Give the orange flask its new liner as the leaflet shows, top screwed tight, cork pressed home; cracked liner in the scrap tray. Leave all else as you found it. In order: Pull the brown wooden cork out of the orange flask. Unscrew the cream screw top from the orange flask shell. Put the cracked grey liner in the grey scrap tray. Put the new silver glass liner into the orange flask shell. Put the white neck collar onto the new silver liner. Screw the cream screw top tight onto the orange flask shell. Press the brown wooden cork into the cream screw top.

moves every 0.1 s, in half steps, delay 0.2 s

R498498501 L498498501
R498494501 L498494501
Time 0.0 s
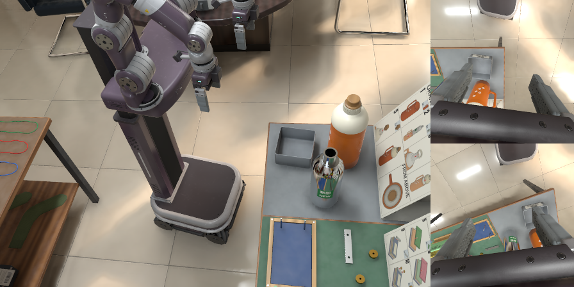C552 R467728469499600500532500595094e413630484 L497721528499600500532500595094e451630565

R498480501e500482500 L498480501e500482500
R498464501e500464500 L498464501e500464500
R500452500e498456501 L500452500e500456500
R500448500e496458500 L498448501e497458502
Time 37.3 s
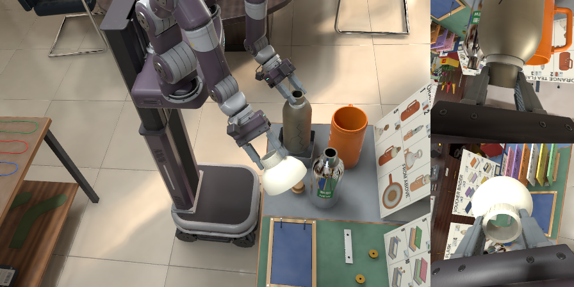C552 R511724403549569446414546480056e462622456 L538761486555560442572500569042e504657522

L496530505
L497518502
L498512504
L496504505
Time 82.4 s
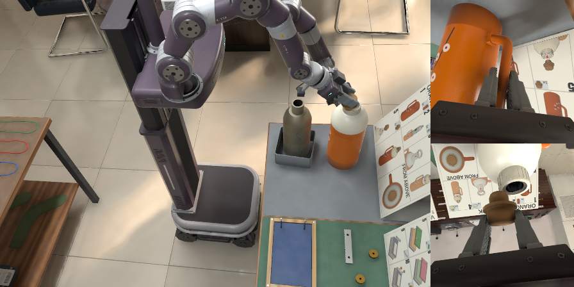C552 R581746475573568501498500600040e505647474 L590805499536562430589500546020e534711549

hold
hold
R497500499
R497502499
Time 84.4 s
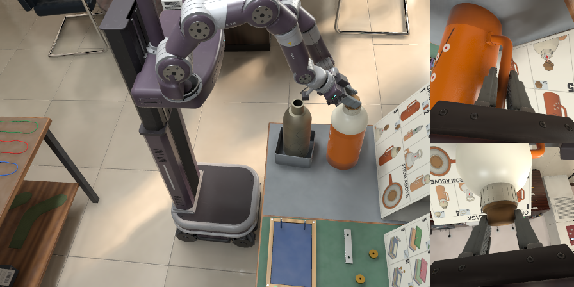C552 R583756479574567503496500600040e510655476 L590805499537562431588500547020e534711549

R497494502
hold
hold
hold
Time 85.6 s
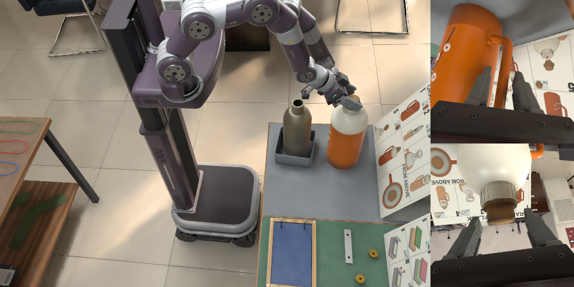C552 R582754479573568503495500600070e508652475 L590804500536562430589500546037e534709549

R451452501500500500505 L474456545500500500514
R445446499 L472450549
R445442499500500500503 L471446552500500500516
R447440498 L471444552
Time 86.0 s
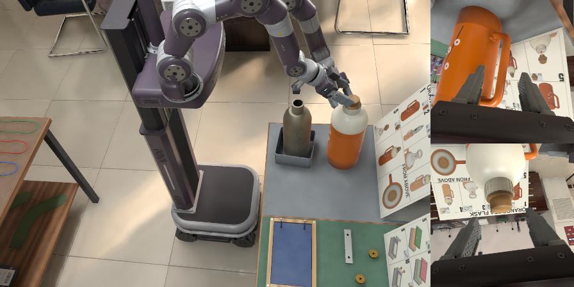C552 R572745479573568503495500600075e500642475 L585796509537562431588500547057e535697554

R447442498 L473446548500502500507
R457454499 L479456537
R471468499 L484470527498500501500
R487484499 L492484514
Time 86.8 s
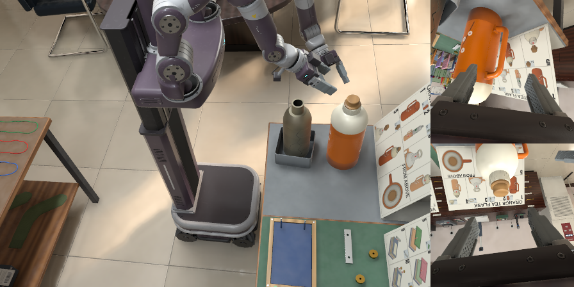C552 R560731478573568503495500600081e486630475 L579783521537562430588500547080e535683563

hold
hold
R498500501 L497498499
hold
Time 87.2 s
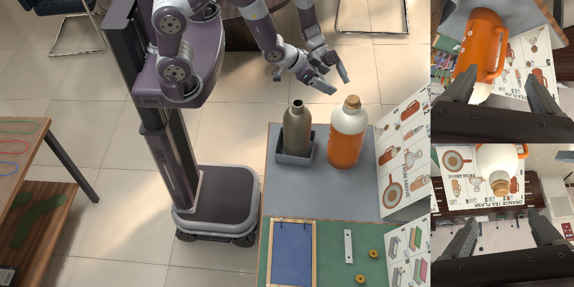C552 R560731478573568503495500600081e486630475 L579783521537562430588500547080e535683563

hold
hold
hold
hold
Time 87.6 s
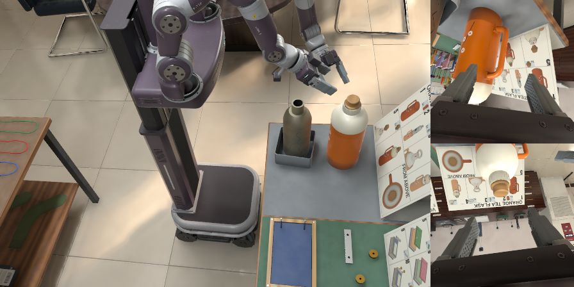C552 R560732479573568503495500600081e486630475 L579783521536562430588500547080e535683563

hold
hold
hold
hold
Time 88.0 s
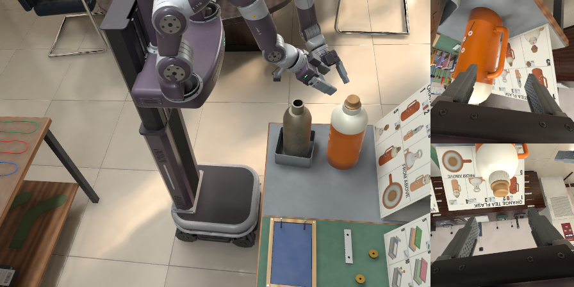C552 R560732479573568503495500600081e486630475 L579783521536562430588500547080e535683563

hold
hold
hold
hold
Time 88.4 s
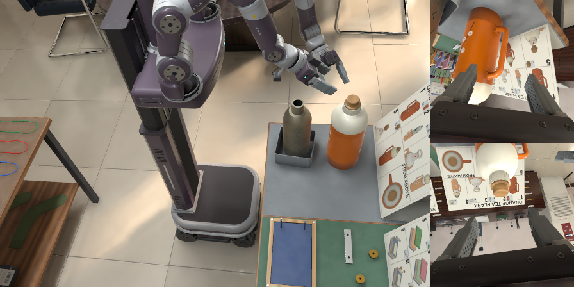C552 R560732479573568503495500600081e486630475 L579783521536562430588500547080e535683563

done
